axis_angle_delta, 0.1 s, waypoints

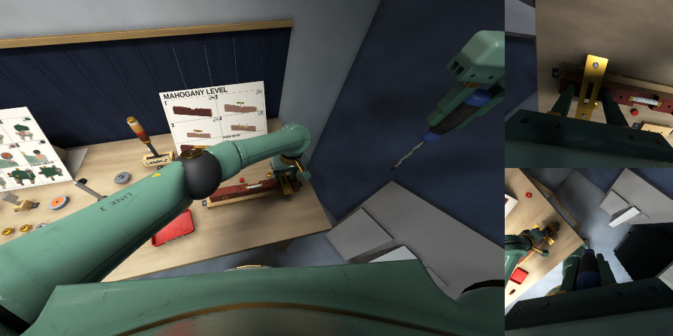R 334 -373 432, 0 -2 -100, -30 -95 2, 29. L 443 -147 84, 0 -1 -100, -14 99 -1, 50. Base. Head -4 54. Camera 108 -5 627, 58 -4 -81, -6 -100 0

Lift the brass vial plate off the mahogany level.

right position: 0.0 0.1 0.1; gripper: 0.0
left position: 0.0 0.2 1.3; rotation: -0.19 -0.49 0.85 0.3
base: 0.0 -0.1 0.0
head: -0.1 0.0
